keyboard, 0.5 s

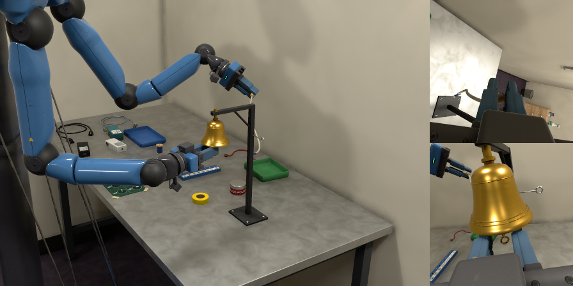R -10 595 1452, 70 -4 71, 71 0 -71, 30. L 140 507 1767, 78 56 -29, 38 -79 -49, 14. Base. Camera 878, 0 37 93, 100 -1 0

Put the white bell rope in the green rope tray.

R> a37 r21 s38 z28 L> d56 r30 w51 i19 e5 j4 x14
